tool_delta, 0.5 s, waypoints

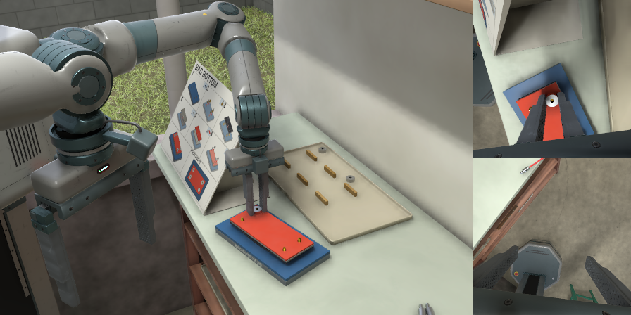R -190 457 532, 0 100 0, -57 0 -83, 128. L 10 750 1052, 0 100 0, 94 0 35, 23. Camera 809, -3 50 87, 100 5 0

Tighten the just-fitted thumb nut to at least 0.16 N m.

R500500500 L500500499500500375515
